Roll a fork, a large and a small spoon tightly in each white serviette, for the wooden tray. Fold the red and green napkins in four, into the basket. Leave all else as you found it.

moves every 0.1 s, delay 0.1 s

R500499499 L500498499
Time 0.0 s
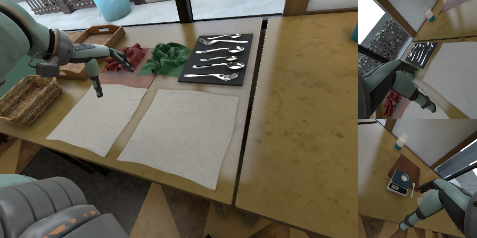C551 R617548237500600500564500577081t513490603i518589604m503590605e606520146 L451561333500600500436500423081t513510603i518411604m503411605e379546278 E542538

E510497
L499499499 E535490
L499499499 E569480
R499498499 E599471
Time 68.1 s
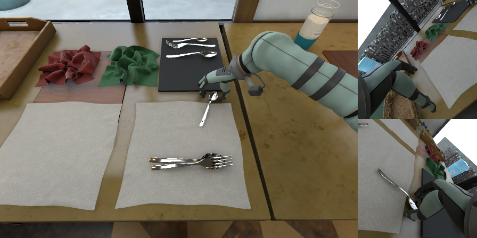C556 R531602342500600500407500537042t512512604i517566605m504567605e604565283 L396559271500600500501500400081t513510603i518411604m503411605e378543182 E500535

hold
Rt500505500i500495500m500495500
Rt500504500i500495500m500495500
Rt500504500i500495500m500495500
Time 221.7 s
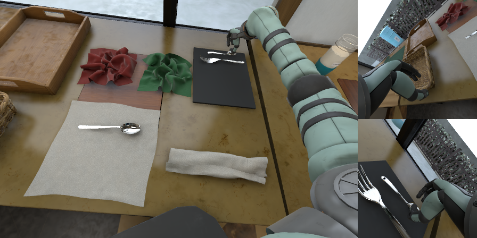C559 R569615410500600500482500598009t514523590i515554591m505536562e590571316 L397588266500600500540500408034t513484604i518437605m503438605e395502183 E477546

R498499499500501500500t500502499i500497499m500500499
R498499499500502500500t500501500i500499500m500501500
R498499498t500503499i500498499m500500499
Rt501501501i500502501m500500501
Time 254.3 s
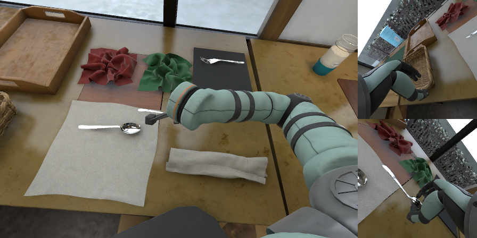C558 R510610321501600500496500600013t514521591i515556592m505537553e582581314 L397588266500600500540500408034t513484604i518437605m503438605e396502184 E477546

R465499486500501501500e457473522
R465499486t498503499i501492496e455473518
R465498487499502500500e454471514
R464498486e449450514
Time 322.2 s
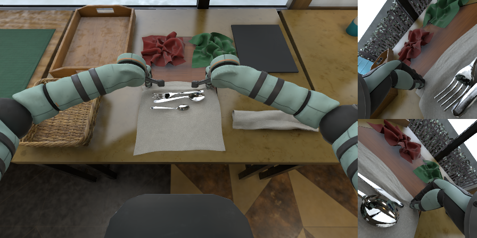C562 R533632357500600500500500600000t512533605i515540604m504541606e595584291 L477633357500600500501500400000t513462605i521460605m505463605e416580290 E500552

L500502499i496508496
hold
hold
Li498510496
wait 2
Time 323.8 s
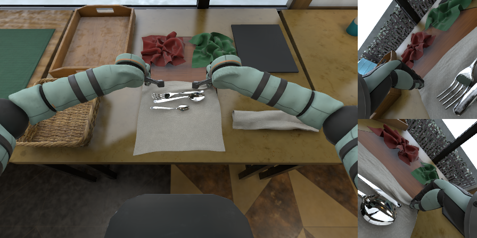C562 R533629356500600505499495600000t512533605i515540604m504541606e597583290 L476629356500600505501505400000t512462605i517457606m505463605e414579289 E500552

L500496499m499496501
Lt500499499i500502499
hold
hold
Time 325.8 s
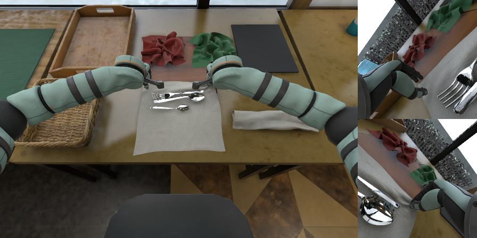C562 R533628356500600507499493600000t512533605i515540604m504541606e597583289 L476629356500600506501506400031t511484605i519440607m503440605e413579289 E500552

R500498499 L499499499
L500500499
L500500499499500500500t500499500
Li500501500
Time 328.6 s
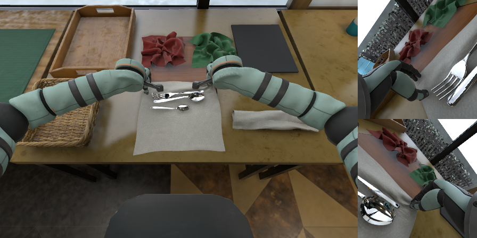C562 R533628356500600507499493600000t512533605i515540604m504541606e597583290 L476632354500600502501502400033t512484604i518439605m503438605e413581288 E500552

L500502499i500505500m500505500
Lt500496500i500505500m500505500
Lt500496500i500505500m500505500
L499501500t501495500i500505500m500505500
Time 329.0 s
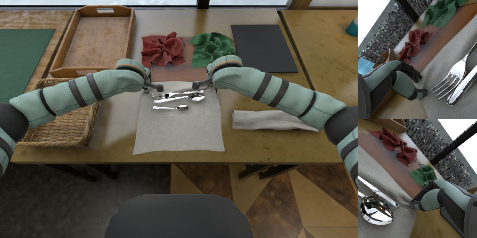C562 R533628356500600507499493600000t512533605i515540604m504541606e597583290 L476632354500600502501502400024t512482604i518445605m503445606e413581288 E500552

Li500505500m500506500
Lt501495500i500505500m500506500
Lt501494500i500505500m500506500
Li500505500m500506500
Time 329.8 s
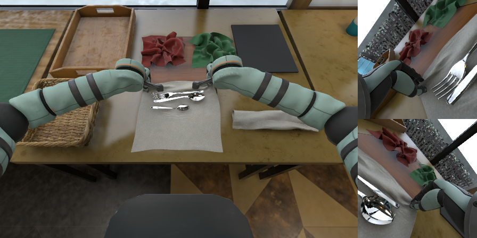C562 R533628356500600507499493600000t512533605i515540604m504541606e597583290 L476632354500600503501503400003t512474605i518457606m503459606e413581288 E500552

Lt500492499i499505498
Lt500493499
Lt500496499i499499501
L499501500t501491497i499503499m500503499
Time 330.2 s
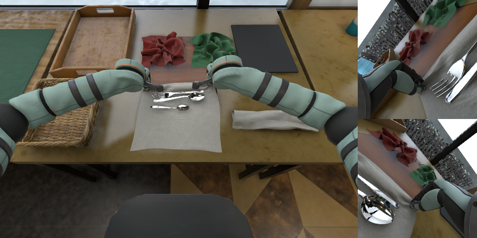C562 R533628356500600507499493600000t512533605i515540604m504541606e597583290 L476632354500600503501503400000t512471605i518459605m503461605e413581288 E500552

Lt502486495i499507497m501505498
Lt502484494i499509496m501505497
L500501499
hold
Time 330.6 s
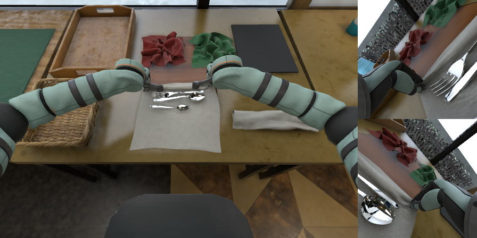C562 R533628356500600507499493600000t512533605i515540604m504541606e597583290 L476632354500600503501503400000t513469604i517459605m504462605e413581288 E500552

hold
L500502499
hold
hold
Lt502486495
L499501499
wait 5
L500499499
L500496499501499500500
L500493499502499500500
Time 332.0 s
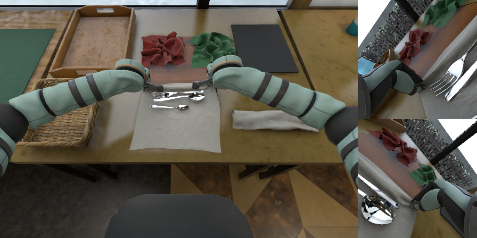C562 R533628356500600507499493600000t512533605i515540604m504541606e597583290 L476632354500600503501503400000t512469604i517459605m504461605e413581288 E500552

L500492499502500500500
L500492499502500500500
L500492499502500500500
L500493499
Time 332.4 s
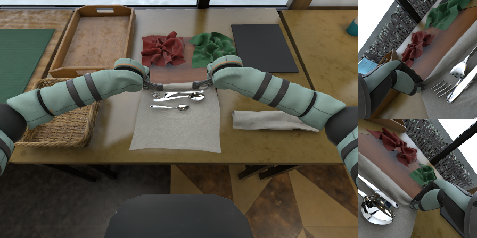C562 R533628356500600507499493600000t512533605i515540604m504541606e597583290 L476629354500600506501506400000t512469604i517459605m504461605e413580288 E500552

L500494499501500500500
hold
L500497499
hold
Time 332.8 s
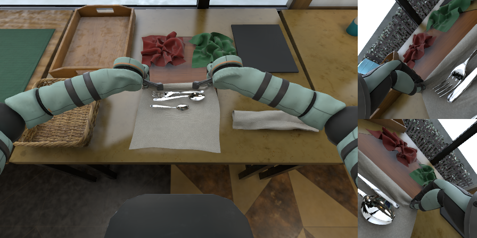C562 R533628356500600507499493600000t512533605i515540604m504541606e597583289 L476628354500600507501507400000t512469604i517459605m504461605e412580288 E500552

hold
hold
R500495497502500500500 L500496497502500500500
R500492495503500500500 L500492495503500500500
R500491494503500500500 L500491494503500500500
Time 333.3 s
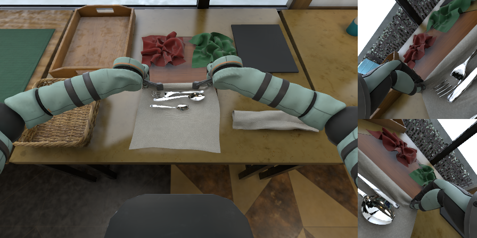C562 R533627355500600508499492600000t512533605i515540604m504541606e598583289 L476627353500600509501509400000t512469604i517459605m504461605e411580287 E500552

R500491494503500500500 L500491494503500500500
R501491494503500500500 L500491494503500500500
R501492494503500500500 L501491494503500500500
R500492493504500500500 L501492494504500500500
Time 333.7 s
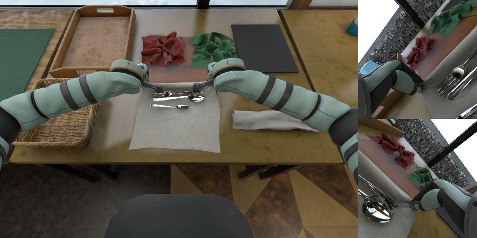C562 R533624353500599513499487599000t512533605i515540604m504541606e600584288 L476624351500599513501513401000t512469604i517459605m504461605e410580286 E500552

R500492492504500500500 L500493493504500500500
R500493491504500500500 L500493492504500500500
R499493491505500500500 L500493492505500500500
R500493491505500500500 L500493492505500500500
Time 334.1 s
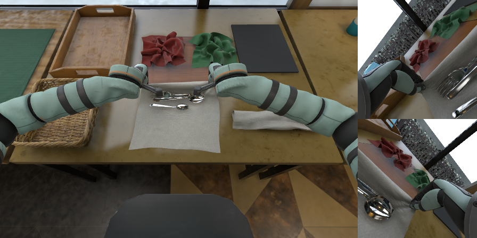C562 R533621350500598519499481598000t512533605i515540604m504541606e602585286 L476621348500598519501519402000t512469604i517460605m504461605e408581284 E500552

R500493492504500500500 L500493492505500500500
R500495492504500500500 L500494492504500500500
R500496492503500499500e502500498 L500496492503500500500
R500496492503500499500e502500499 L500497493503500500500
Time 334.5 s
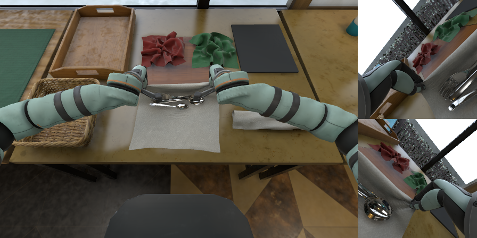C562 R533619347500597526499474597000t512533605i515540604m504541606e603586284 L476619346500597526501526403000t512469604i517460605m504461605e407583282 E500552

R500497492503500500500e502502498 L500497493503500500500
R500497493503500500500 L500496492503500500500e497500499
R500496493503500500500 L500496493503500500500
R500498495 L500497495
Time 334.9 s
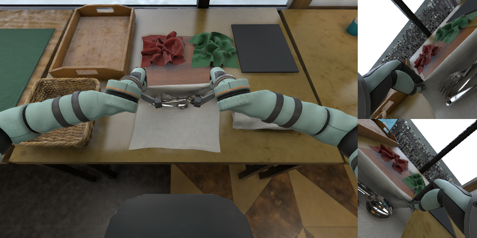C563 R533617344500595530499470595000t512533605i515540604m504541605e604587283 L476617343500595530501530405000t512469604i517460605m504461605e406583281 E500552

hold
hold
R500498499
L500499499
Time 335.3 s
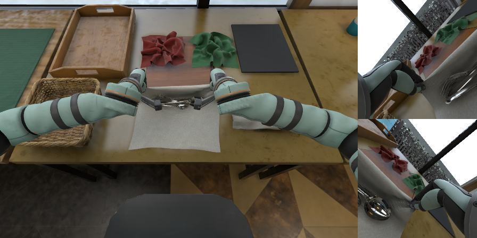C562 R533618344500595531499469595000t512533605i515540604m504541605e604587282 L476617342500595531501531405000t512469604i517460605m504461605e406583281 E500552

hold
R500498496501500500500 L500498496501500500500
R500497492502500500500 L500497492502500500500
R500497491503500500500 L500496491503500500500
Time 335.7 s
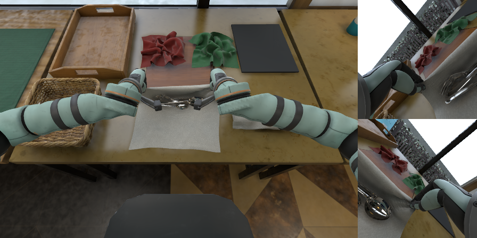C563 R533617343500595532498468595000t512533605i515540604m504541605e605587282 L476617341500595532501532405000t512469604i517460605m504461605e405584280 E500552

R500497491 L500496491
R500497491502500500500 L500497491502500500500
R500497492503500500500 L500498491502500500500
R500499491 L500499491503500500500
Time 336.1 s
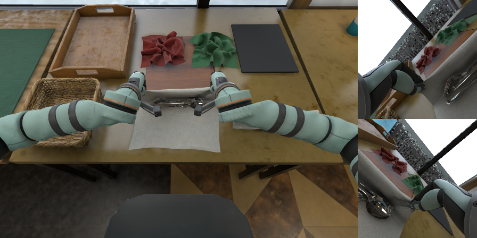C562 R533616339500594535498465594000t512533605i515540604m504541605e605589280 L476616338500594535501535406000t512469604i517460605m504461605e404586278 E500552

R500501490502500500500 L500501490503500500500
R500501490503500500500 L500502490502500500500
R500502490e501502496 L500502490502500500500
R500503490502500500500e501502496 L500502490502500500500
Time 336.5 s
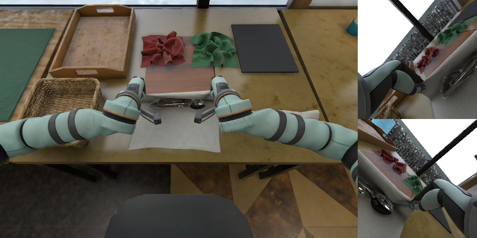C562 R533617336500592538499462592000t512533605i515540604m504541605e606591277 L476617334500592538501538408000t512469604i517460605m504461605e404588276 E500552

R500502491503500500500e501503495 L500502491502500500500
R500504491503500500500e501504495 L500504491502500500500
R500506492502500500500 L500506492503500500500
R500506493502500500500 L500506493503500500500
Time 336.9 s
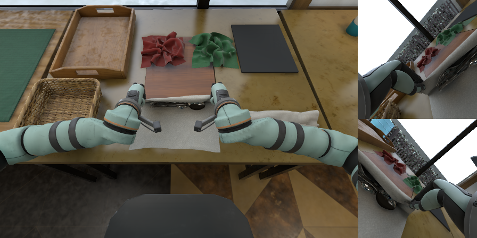C562 R533620332500591542499458591000t512533605i515540604m504541605e607593275 L476620331500591541501541409000t512469604i517460605m504461605e403590273 E500552

R500506493502500500500 L500506493502500500500
R500507493502500500500 L500506493502500500500e500502498
R500506493502500500500 L500507493502500500500
R500506494502500500500 L500507495502500500500
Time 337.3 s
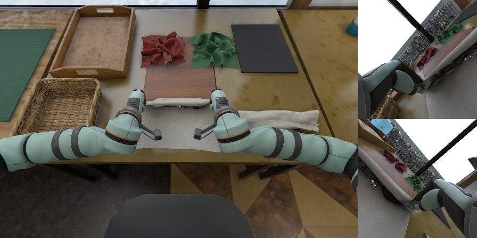C562 R534623330500590544499456590000t512533605i515540604m504541605e607595272 L476623328500589545501545411000t512469604i517460605m504461605e403592271 E500552

R500507495 L500506496
R500507496501500500500 L500506496
R500506496 L500507496501500500500
R500506496 L500507496
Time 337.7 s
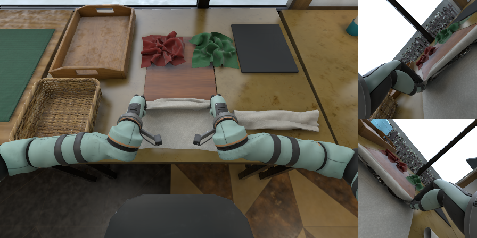C562 R534626328500589546499454589000t512533605i515540604m504541605e607596271 L476626327500589546501546411000t512469604i517460605m504461605e403594270 E500552

R500506496501500500500 L500506496501500500500
L500503497
R500500499
hold
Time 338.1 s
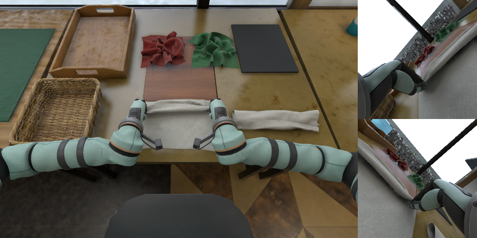C562 R534629327500588547499453588000t512533605i515540604m504541605e607597270 L476629326500588547501547412000t512469604i517460605m504461605e403594269 E500552

hold
hold
R500501498499500500500e499498503 L500500499499500500500
R500503497497500500500 L500503499497500500500
R500504497496500500500 L500504499496500500500
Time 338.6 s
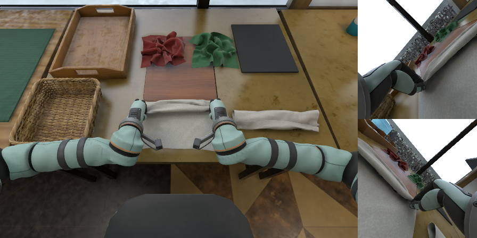C562 R533630327500589546499454589000t512533605i515540604m504541605e607597270 L476629326500589546501546411000t512469604i517460605m504461605e404594269 E500552

R500504498497500500500 L500504499497500500500
R500502498 L500502499
R500500499499500500500
R500499499
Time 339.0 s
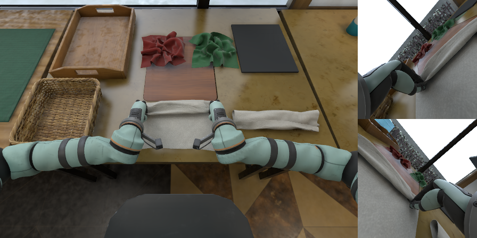C562 R534631326500591543499457590000t512533605i515540604m504541606e607597270 L476631325500590543501543410000t512469604i517460605m504461605e404595269 E500552

hold
hold
hold
hold
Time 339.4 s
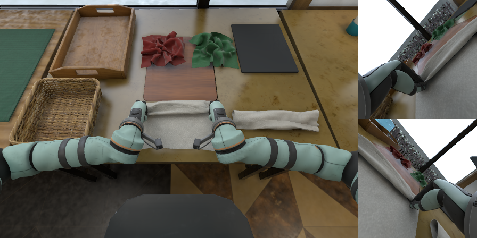C562 R533631326500591542499458591000t512533605i515540604m504541606e607597270 L476631325500590543501543410000t512469604i517460605m504461605e404595269 E500552

Rt502517494m500496498 L500499499499500500500i500507497
R500499499499500500500t501509497i502497499m500501499 Lt501492497i501501499m499498499e501497504
Rt501499499i502506501m500508500 L500499500499500500500t500500499i501493500m499490500
R500499499499500500500t500493499i502510501m500511500 L500499499499500500500t500504500i501489500m499488500
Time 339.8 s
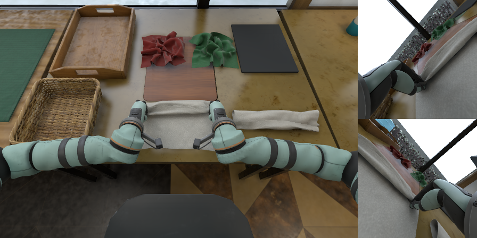C562 R533631326500591541499459591000t512534605i516540605m503542605e607597270 L476631325500591542501542409000t513469604i517458605m504460605e404594270 E500552

R500498496498500500500i501513501m500510500 L500498496498500500500t500506501i500489501m500488501
R500498492497500500500i501508500m500505500 L500497492497500500500i500493501m500494501
R500498490496500500500t500495500 L500498490496500500500t500505501
R500498490496500500500 L500499490496500500500
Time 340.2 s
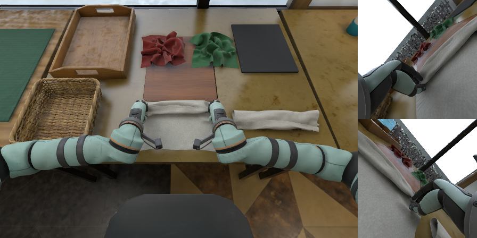C562 R534631324500593538499462593011t512528604i517552605m503552605e607598269 L476631323500592538501538408012t513472604i518448605m503448606e403594269 E500552

R500498491496500500500 L500499490496500501500t500504501
R500498491496500500500t501497500 L500498490496500501500
R500495492496500500500t501499500e500499501 L500495492496500500500
R500492494495500500500t501503500i500499500m500499500e499498503 L501492494495500500500t500503500
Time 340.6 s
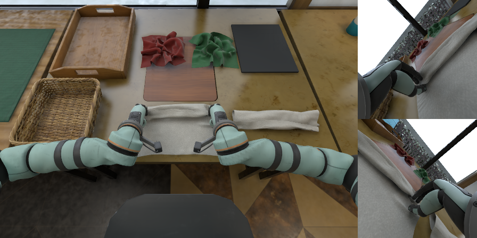C562 R534631320500595532498468595015t513525604i518552605m503552605e607598268 L476631319499595532501532405014t513474605i518447606m503448606e403595267 E500552

R500490495495500500500t500509498i500495499m500497499e498499503 L500491496494500500500t500500499
R500491496495500500500t501513496i500492497m500496498e498499503 L500491496495500500500t500498500i500501500
R500494497t499499500i500501500m500501500 L500493497497500500500t500498500
R500497499499500500500t499494502
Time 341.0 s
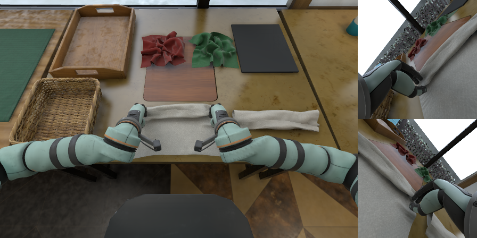C562 R534628318500597525498475597001t514534602i518546603m504549604e607598269 L476628317500597525501525403015t513475605i518448606m503448606e403595268 E500552

hold
hold
hold
hold
L500499500
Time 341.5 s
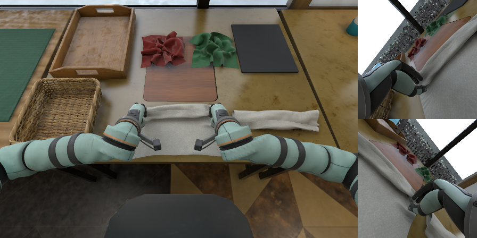C562 R534628318500597524498476597013t512526605i518551605m503552605e607598269 L476628317500597524501524403014t513474605i518448606m503448606e403595268 E500552

hold
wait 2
R499496494497500500500t500494500i500506500m500506500 L499497495498500500500t500504500i500495500m500495500
R499494489495500500500t500491500i500510500m500509500 L498495490495500500500t500508500i500491500m500491500e498497501
R499494488494500500500 L498493489494500500500
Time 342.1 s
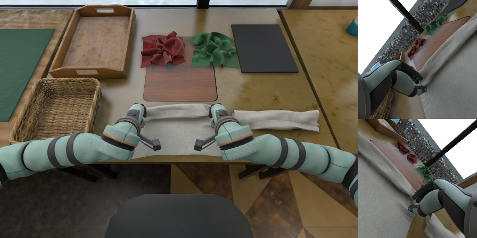C562 R533627315500598520498480598022t512522605i518556605m503557605e607599268 L476627315500598521501521402021t513477605i518444606m503444606e403594268 E500552

R498494488494500500500 L498493489494500500500
R498494488494500500500 L498494489494500500500i500498500
R498494488494500500500 L498494489494500500500
R498497487495500499500 L498498488495500500500t500501500
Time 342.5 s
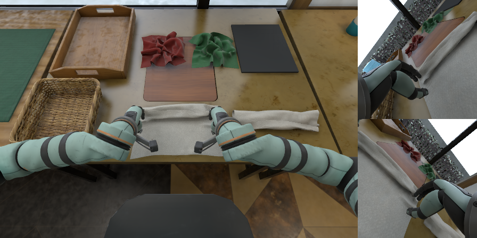C562 R533625310500599511498489599031t512518604i518561605m503561605e605601267 L475625311500599512501512401030t513482605i518439606m503439606e402594267 E500552

R498501486496500500500 L498501487496500500500
R499503486497501500500 L498503486496500500500
R499503486497500500500 L499503486496500500500
R498503486497500500500e498503496 L499503487497500501500
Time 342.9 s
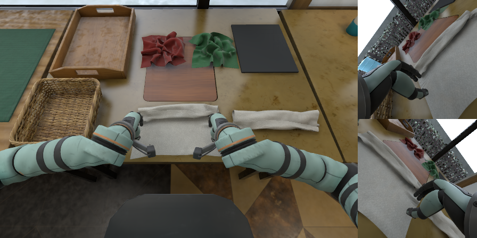C562 R532626304500600506499494600031t512518604i518561605m503561605e603604264 L474626305500600506501506400031t513482605i518439606m503439606e402596265 E500552

R498503487497500500500 L499503488497500501500
L499502492
R500500497499500500500
hold
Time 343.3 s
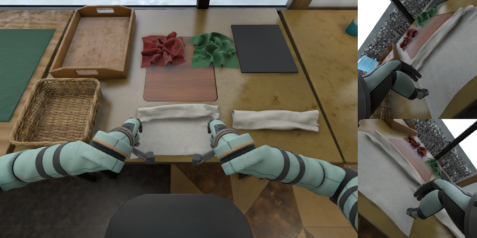C562 R532628301500600503499497600031t512518604i518561605m503561605e603605263 L474628302500600503501503400031t513482605i518439606m503439606e402597263 E500552

hold
R500500496 L501500494
R500502492 L501502488
R500503490 L501502486e499503495
